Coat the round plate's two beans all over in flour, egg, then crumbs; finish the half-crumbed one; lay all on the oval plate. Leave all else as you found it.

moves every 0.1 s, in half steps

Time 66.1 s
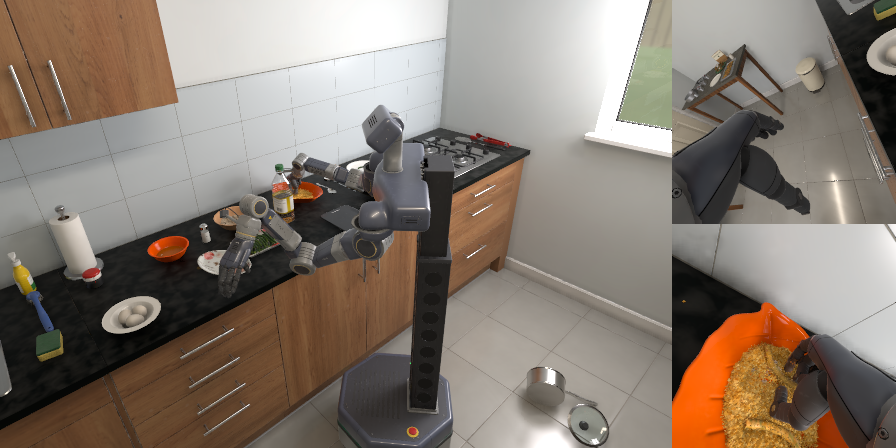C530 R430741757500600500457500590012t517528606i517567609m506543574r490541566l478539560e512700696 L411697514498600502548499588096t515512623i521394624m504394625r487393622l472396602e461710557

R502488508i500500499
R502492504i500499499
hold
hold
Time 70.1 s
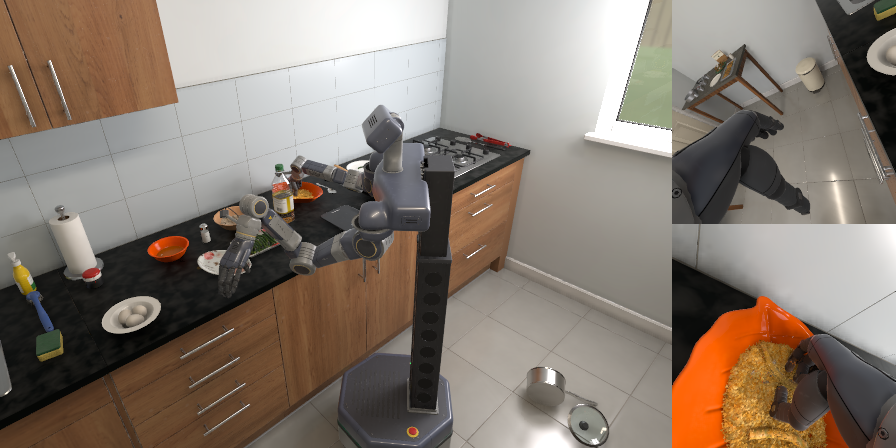C530 R430744758500600500465500594012t517528606i517566608m506543574r490541566l478539560e510700695 L411697514498600502548499588096t515512623i521394624m504394625r487393622l472396602e461710557

Rt500504500i501496500
Ri501495500
Rt500504500i501495500
Ri500495500
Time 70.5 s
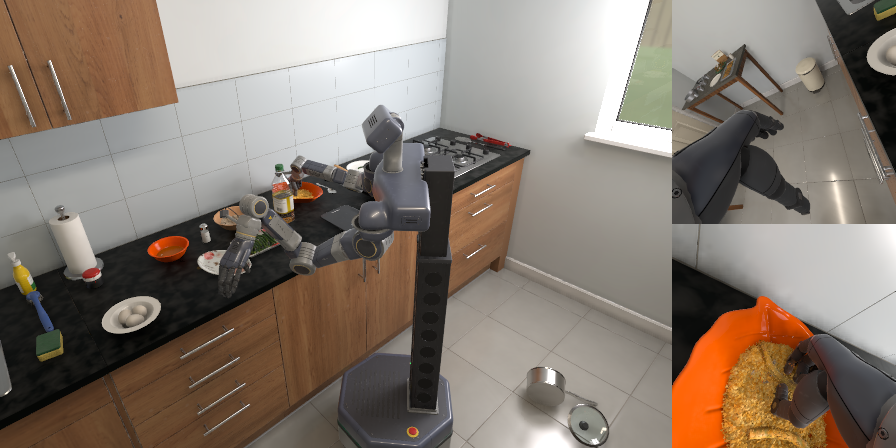C530 R430744758500600500465500594005t518532606i518561608m506543574r490541566l478539560e510700695 L411697514498600502548499588096t515512623i521394624m504394625r487393622l472396602e461710557

Rt500502500i500495500
Ri500495500
Rt500502500i501495500
Rt500503500i501495500
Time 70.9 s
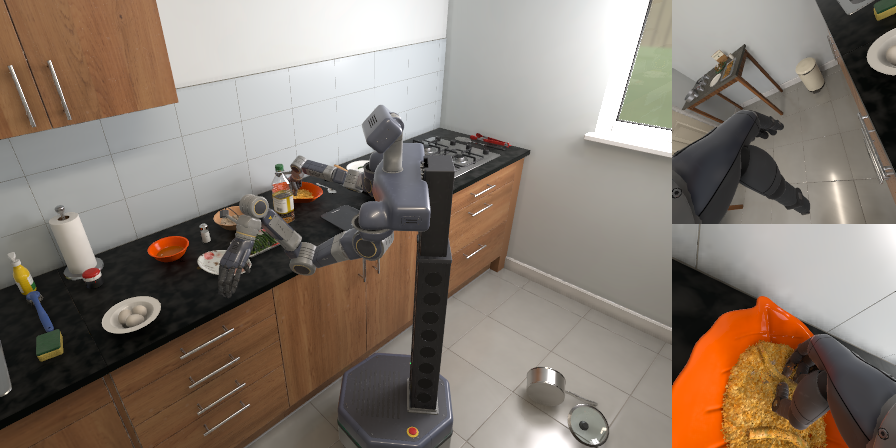C530 R430744758500600500465500594001t517534606i519556608m507543574r490541566l478539560e510700695 L411697514498600502548499588096t515512623i521394624m504394625r487393622l472396602e461710557

Rt500499500i500499500
Rt500502499i500497498m500500499r500500499l500500499
R502496496t501505498i501495497m500500497r500500497l501500497
R504484492500498500500
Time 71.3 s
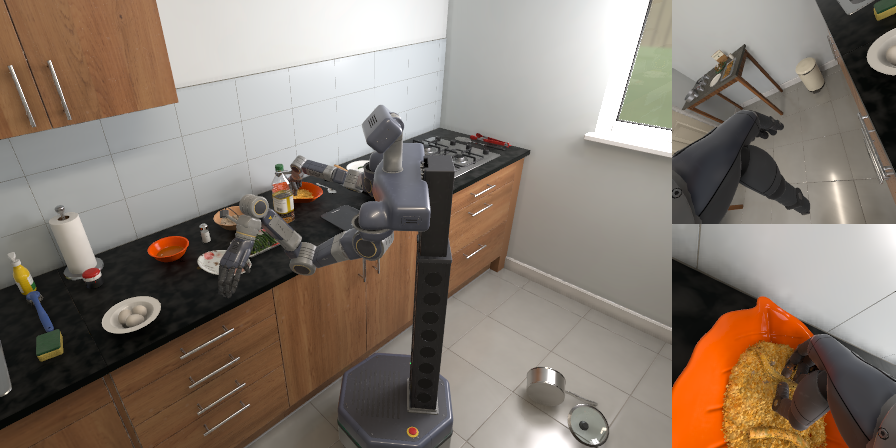C530 R430744757500600500465500594000t517534606i519555608m507543572r490541564l479539558e510700695 L411697514498600502548499588096t515512623i521394624m504394625r487393622l472396602e461710557

R507474488500494500500m500500497r500500497
R513482475502490500500m500500497r500500497l501500498
R516498467500488500500m500500497l500500498
R513512475500490500500m500500497r500500497l500500498
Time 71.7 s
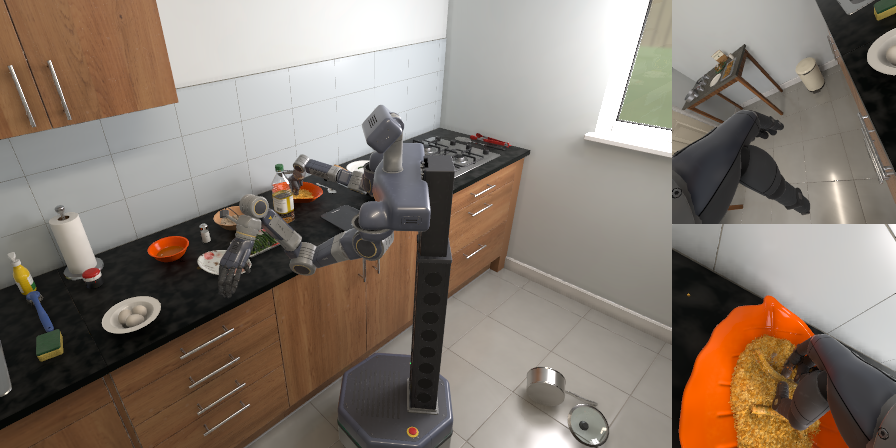C530 R432742752500600500458500591000t518535607i519555608m507543569r490540561l479539555e515702696 L411697514498600502548499588096t515512623i521394624m504394625r487393622l472396602e461710557

R507518488m500500497r500500497l500500498e510508499
R504512494
R504502494
R506504494m500501498r499501499l500501499
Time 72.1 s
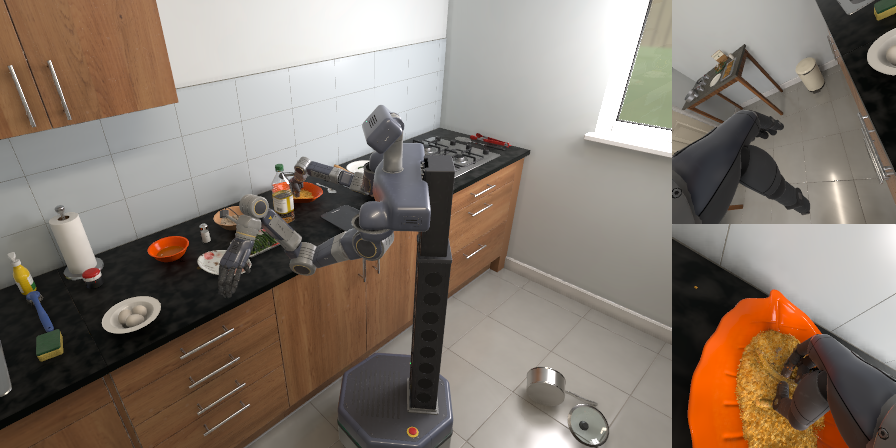C530 R433744751500600500457500590000t518535606i519555608m507543566r491540559l479539554e517704696 L411697514498600502548499588096t515512623i521394624m504394625r487393622l472396602e461710557

R506502496
R498502504
R487502515
R479502521r500502499l500501499
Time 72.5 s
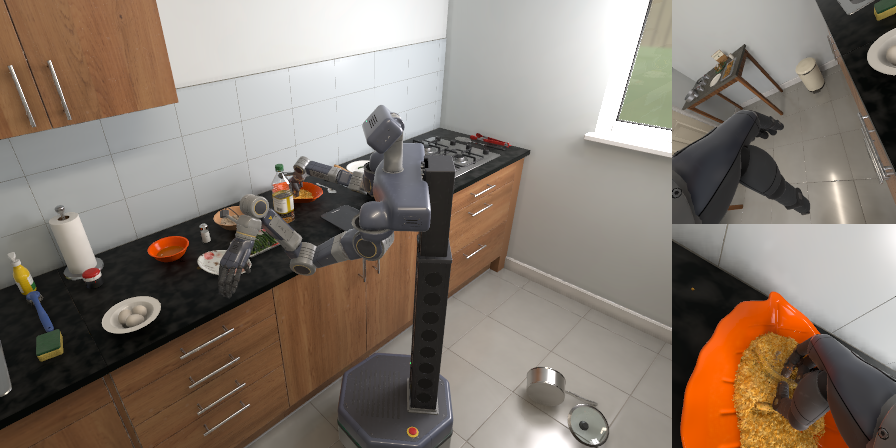C530 R431744753500600500457500590000t518535606i519555608m507544564r490541558l478540553e515703696 L411697514498600502548499588096t515512623i521394624m504394625r487393622l472396602e461710557

R479498521
R489482511
R498462502
R502438498
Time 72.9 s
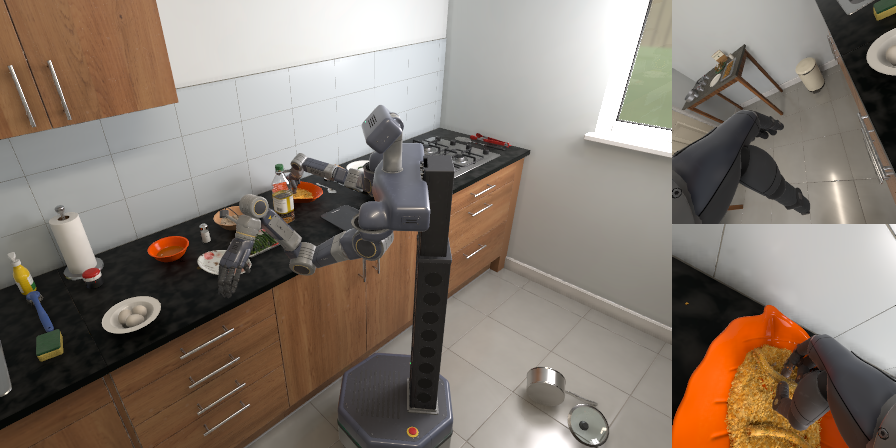C530 R429739756500600500457500590000t518535606i519555608m507544564r490543557l478541552e511699696 L411697514498600502548499588096t515512623i521394624m504394625r487393622l472396602e461710557

R502420496502498502500
R491410488504498504500e495460512
R483404481506498508500
R474402471511496511500
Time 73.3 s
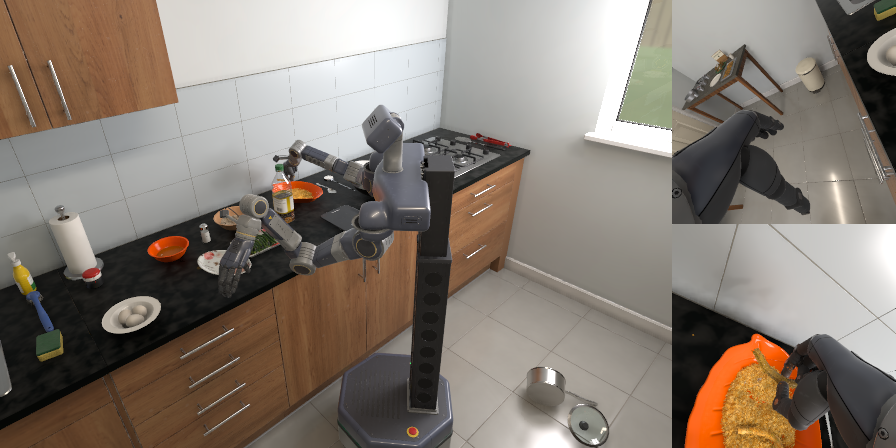C530 R426720753496600504455494589000t518535606i519555608m507544564r490543557l478541552e511692698 L411697514498600502548499588096t515512623i521394624m504394625r487393622l472396602e461710557

R468404468515494513500
R464404466515492513500
R464402464515494515500e486468503
R462408460517494515500e486470501
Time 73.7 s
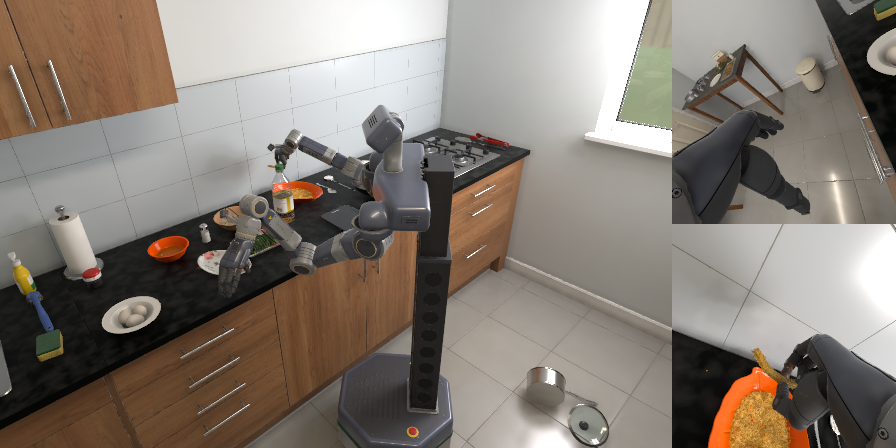C530 R417699747485598515453479586000t518535606i519555608m507544564r490543557l478541552e509686699 L411697514498600502548499588096t515512623i521394624m504394625r487393622l472396602e461710557

R457412458517492517500e484472499
R453416455517490521500
R449422449517490523500
R445428445517490523500
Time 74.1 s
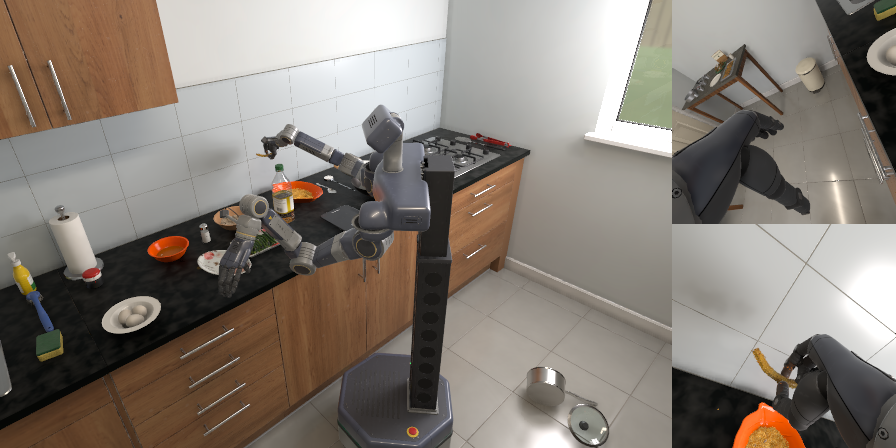C530 R405681737468591526451461578000t518535606i519555608m507544564r490543557l478541552e505682699 L411697514498600502548499588096t515512623i521394624m504394625r487393622l472396602e461710557

R444432441517490523500
R442436437517488523500
R442440435515486521500e467490486
R442446431511486517500e465482484
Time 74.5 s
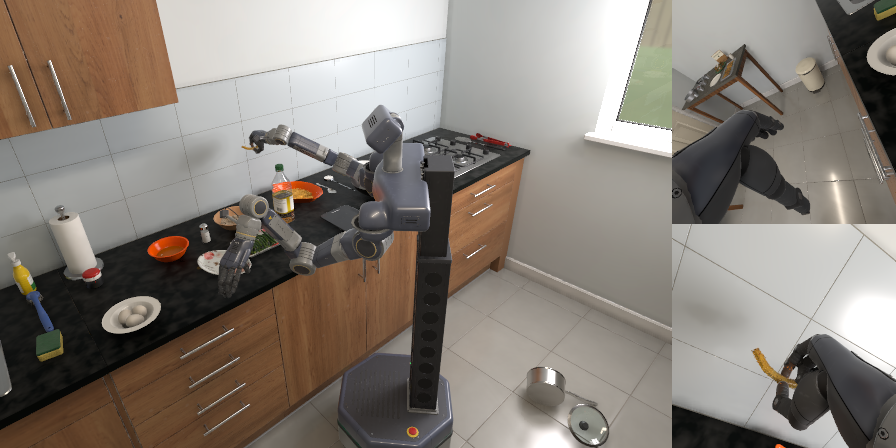C530 R391667724452581533452444568000t518535606i519555608m507544564r490543557l478541552e499680696 L411697514498600502548499588096t515512623i521394624m504394625r487393622l472396602e461710557

R442452427507486514500e457480479
R441458423503486510500e450478473
R443464419500486504500e450474469
R445472413500484502500e452478467
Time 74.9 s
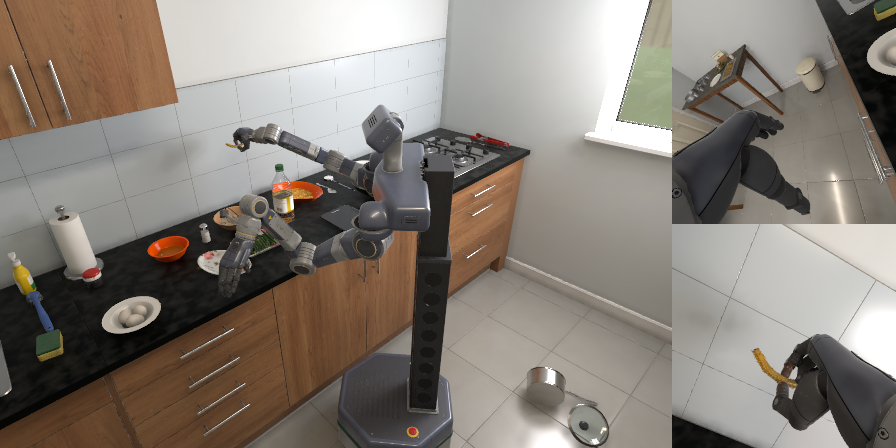C530 R377659707444578528448440561000t518535606i519555608m507544564r490543557l478541552e489675691 L411697514498600502548499588096t515512623i521394624m504394625r487393622l472396602e461710557

R450480409500484502500e452482465
R456492404500484500500e458490466
R462502402498484500500e464500466
R468512402498484502500e466508468
